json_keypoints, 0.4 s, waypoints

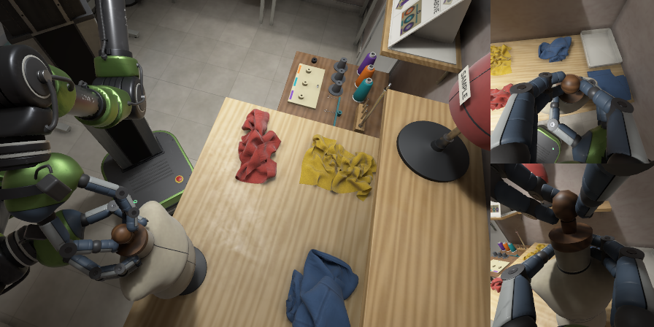R 700 1 457, 54 83 -13, 84 -54 -1, 46, tips 0 -32 145, 12 30 146, -12 33 146. L 698 -2 518, 62 32 -71, 46 -89 -1, 19, tips 0 18 145, 12 -18 146, -12 -18 146. Camera 863 104 926, -37 25 -89, 52 86 3
{"right": {"points": [636.1, -98.8, 472.3, 672.5, 19.3, 456.8, 728.2, -16.5, 456.4], "thumb": [0.0, -32.0, 144.9], "index": [11.5, 29.7, 146.1], "middle": [-11.5, 32.8, 146.4]}, "left": {"points": [623.4, -40.5, 603.7, 706.9, -19.1, 517.9, 688.9, 15.9, 518.2], "thumb": [0.0, 18.3, 144.5], "index": [11.5, -18.2, 145.6], "middle": [-11.5, -17.9, 145.9]}}

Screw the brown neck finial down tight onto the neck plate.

{"right": {"points": [636.2, -97.9, 471.7, 678.9, 16.1, 456.0, 722.2, -11.8, 455.7], "thumb": [0.0, -8.0, 137.4], "index": [11.5, 10.0, 140.5], "middle": [-11.5, 13.0, 141.9]}, "left": {"points": [612.2, 3.1, 604.2, 696.5, -12.2, 519.3, 697.3, 12.2, 519.3], "thumb": [0.0, -7.7, 131.6], "index": [11.5, 1.0, 137.7], "middle": [-11.5, 2.1, 137.8]}}
